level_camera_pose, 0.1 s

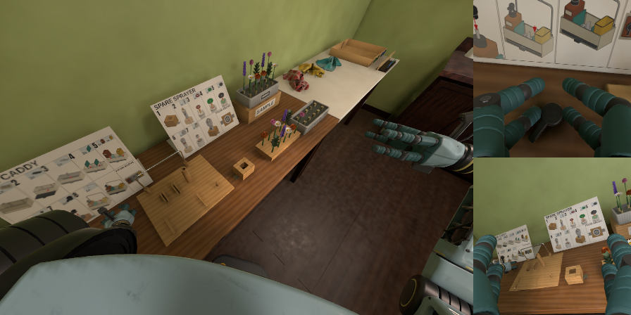R 348 277 276, -84 7 54, 52 41 75, 112, tips 19 -66 131, 19 66 131, -19 66 131, -19 -66 131. L -487 663 205, -61 57 55, 67 1 74, 17, tips 18 18 130, 19 -15 129, -19 -20 130, -19 19 130. Base. Camera 697, 0 80 60, 100 0 0
R587569319416507554552541575112t500500500i500500500m500500500r500500500 L378666301439557555567501574017t500500500i500500500m500500500r500500500 B500500500

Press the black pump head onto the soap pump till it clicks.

L378666301439557555567501574011t500495498i500509497m500512496r500489496
